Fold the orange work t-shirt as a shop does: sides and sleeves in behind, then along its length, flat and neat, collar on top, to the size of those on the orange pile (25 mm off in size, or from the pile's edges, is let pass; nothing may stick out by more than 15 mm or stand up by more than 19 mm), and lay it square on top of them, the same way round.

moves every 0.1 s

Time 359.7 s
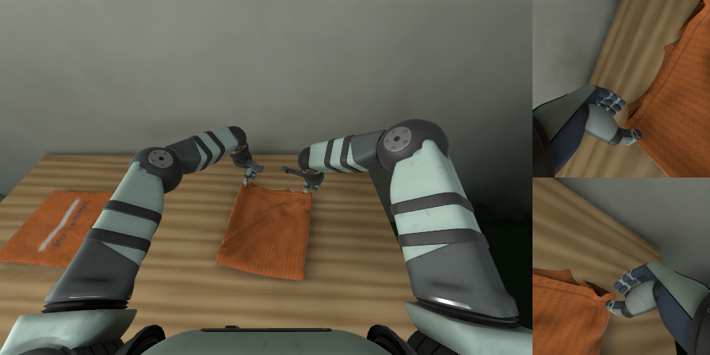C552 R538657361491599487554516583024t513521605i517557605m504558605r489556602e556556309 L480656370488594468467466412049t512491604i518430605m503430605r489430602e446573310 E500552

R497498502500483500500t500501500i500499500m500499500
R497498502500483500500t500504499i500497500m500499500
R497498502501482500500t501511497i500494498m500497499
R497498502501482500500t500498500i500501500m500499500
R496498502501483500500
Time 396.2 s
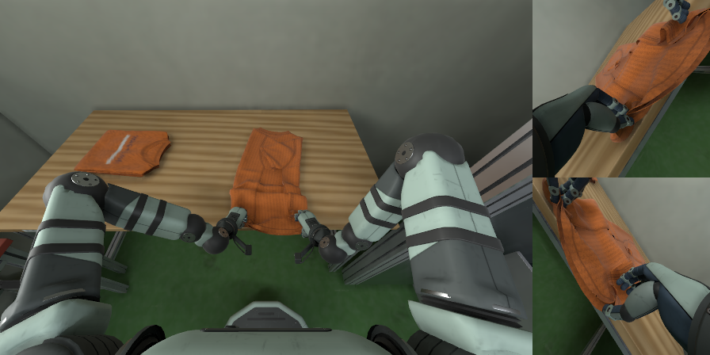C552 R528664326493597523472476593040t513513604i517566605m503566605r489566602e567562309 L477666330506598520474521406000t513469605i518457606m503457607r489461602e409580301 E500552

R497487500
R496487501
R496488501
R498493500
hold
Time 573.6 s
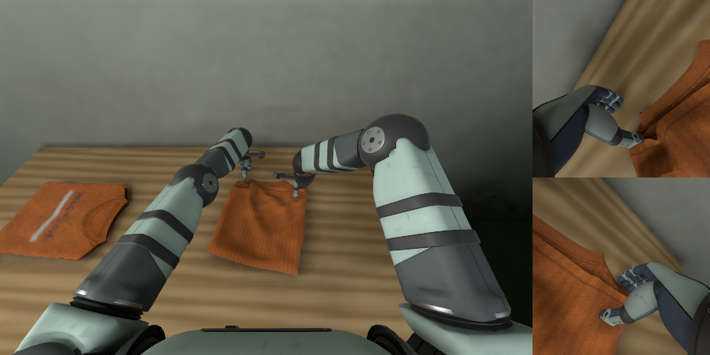C552 R528659361493598481534520592058t513504604i518574605m503574605r489575602e547553308 L476656379497592461493461408063t512497605i518419605m503424605r489424602e461581309 E500552

L499485496504511499500i500504500e481477505
L499486495504512499500i500504500
L499489495503512499500
L499491496503512499500
L499495496503513499500
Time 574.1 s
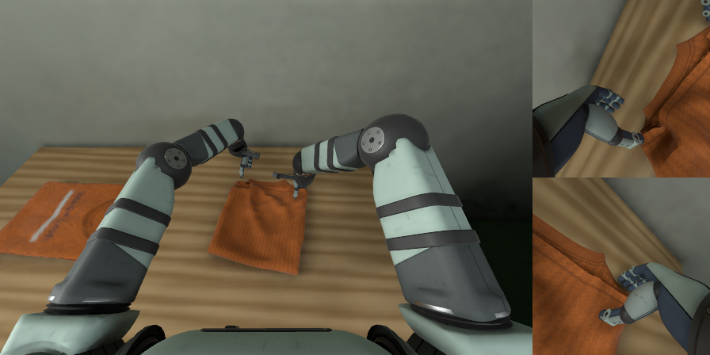C552 R528659361493598481534520592058t513504604i518575605m503575605r489575602e547553308 L476650378490595469472467410061t512497605i517423605m503424605r489423602e451569310 E500552

Rm500500499 L499498496502514499500
L499500497502515498500
L498499497501515498500
L498499496501515499500
Rm500500501 L498500496501515499500
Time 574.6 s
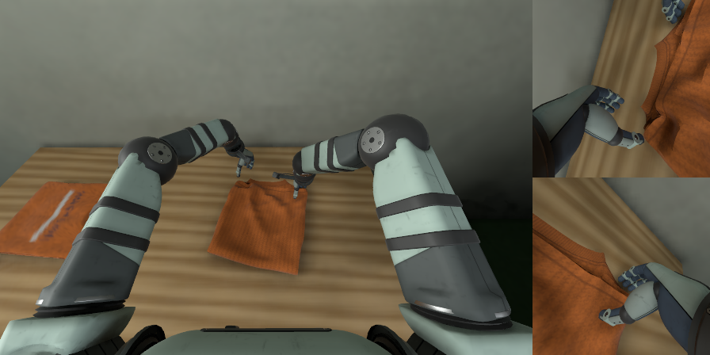C552 R528659361493598481534520592058t513504604i518575605m503574605r489575602e547553308 L475649377484596476447471420061t512497605i517423605m503424605r489423602e446566310 E500552

Ri500499500 L499501496501516499500
L499501496501516499500
L498500496501515499500
L498500496501515498500
Rm500501500 L498501496501515498500
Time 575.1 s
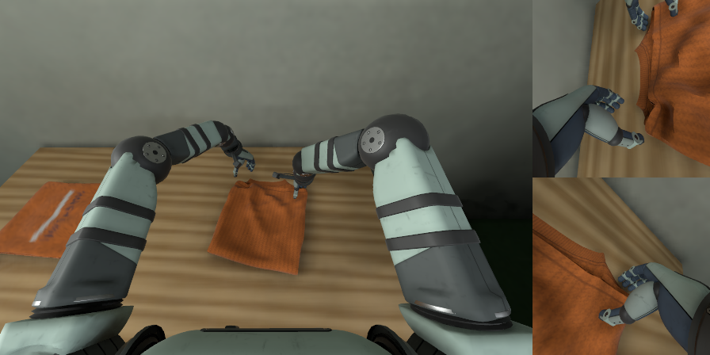C552 R528659361493598481534520592058t513504604i518575605m503574605r489575602e547553308 L474650376480596483425474439061t512497605i517423605m503424605r489423602e443566310 E500552

L498502496501515499500
L499501496501515499500
L499501496501516499500
L498502496501516499500
L499502496501515499500
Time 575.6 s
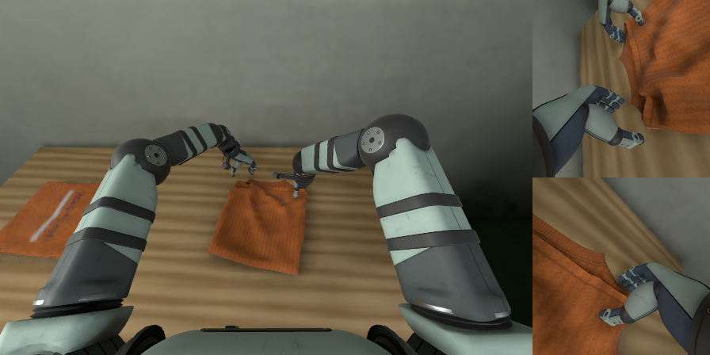C552 R528659361493598481534520592058t513504604i518575605m503574605r489575602e547553308 L473651375478597491410476463061t512497605i517423605m503424605r489423602e442568310 E500552

L499502496501513499500
L499503496500510499500
L499504496
L500505496
L500507496500500500500
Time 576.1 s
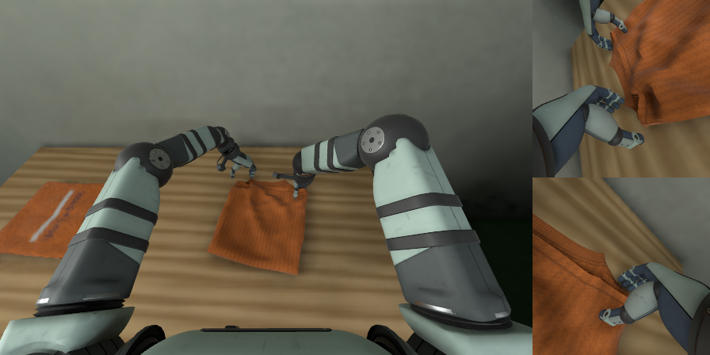C552 R528659361493598481534520592058t513504604i518575605m503574605r489575602e547553308 L473654374478597494405477477061t512497605i517423605m503424605r489423602e443570310 E500552

L500509497
L500509497
L500509497
L500507497
Rm500501500 L500506497
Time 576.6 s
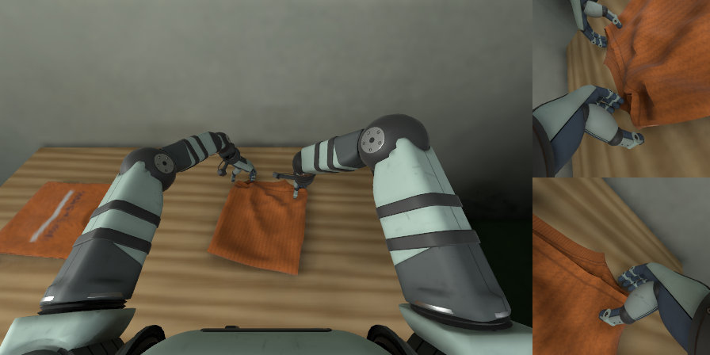C552 R528659361493598481534520592058t513504604i518575605m503574605r489575602e547553308 L473658373478597494405477477061t512497605i517423605m503424605r489423602e443573310 E500552

hold
hold
R500501499 L499502498
hold
hold
L499502500503500500500
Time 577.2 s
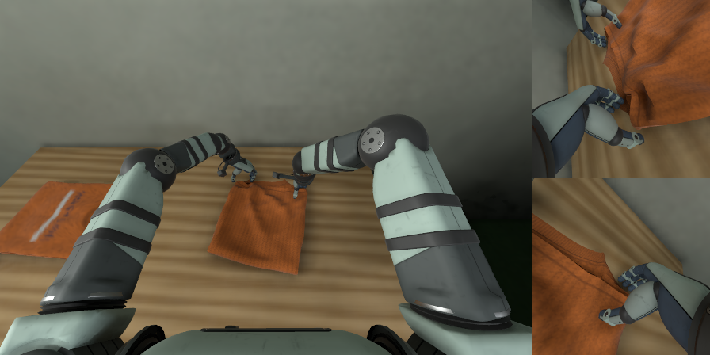C552 R528659361493598481534520592058t513504604i518574605m503575605r489575602e547553308 L473659373479598495405478477061t512497605i518424605m503424605r489423602e443574311 E500552

L499503502506500499500
L499503504507500499500i500499500
L500502504507500500500
Ri500499501 L500502505507500500500
L499503505507500499500i500498500
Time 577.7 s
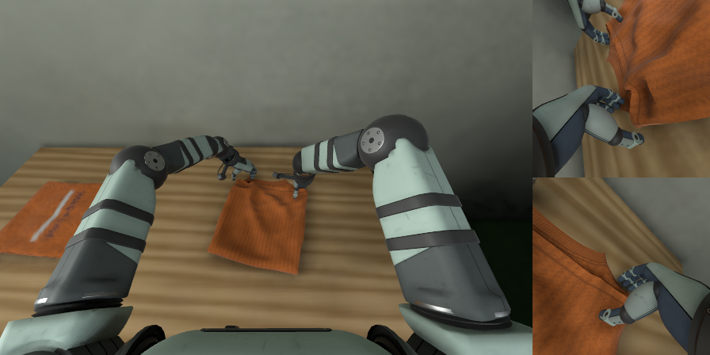C552 R528659361493598481534520592058t513504604i518574606m503575605r489575602e547554309 L473659377481598508405484475061t512497605i518425605m503424605r489423602e439572311 E500552

L499503504507500499500
L500502504508499499500
Rm500499500 L500502505507499499500
L500503505507500500500i499498500
Ri500500499 L500503505508500500500e494505499
